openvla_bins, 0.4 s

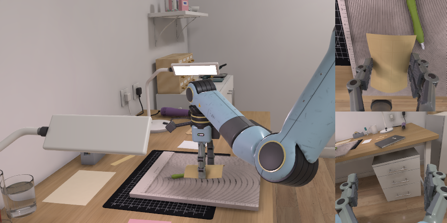R 869 -11 1295, -94 9 34, 33 -7 94, 104. L 106 169 942, 6 96 28, 27 -28 92, 64. Camera 1214, -6 -97 -25

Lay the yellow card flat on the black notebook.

128 128 128 128 128 128 255 146 98 197 152 102 96 154
